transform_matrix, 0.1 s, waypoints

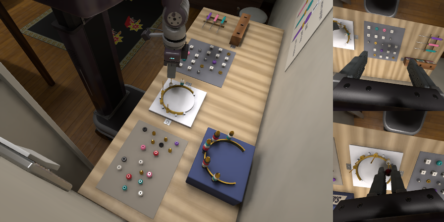R 326 -108 880, 0 0 -100, -35 94 0, 16. L 345 137 1062, 0 0 -100, 0 100 0, 94. Base. Camera 518 -566 1398, -22 49 -84, 90 44 3
right matrix: -0.939 -0.345 -0.002 0.326 -0.345 0.939 -0.004 -0.108 0.004 -0.003 -1.000 0.880; gripper: 0.016
left matrix: -1.000 0.001 -0.002 0.345 0.001 1.000 -0.004 0.137 0.002 -0.004 -1.000 1.062; gripper: 0.094
base: 0.000 0.000 0.000

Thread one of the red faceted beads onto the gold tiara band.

right matrix: -0.939 -0.344 -0.003 0.328 -0.344 0.939 -0.003 -0.107 0.004 -0.002 -1.000 0.872; gripper: 0.009
left matrix: -1.000 0.000 -0.001 0.345 0.000 1.000 0.001 0.137 0.001 0.001 -1.000 1.062
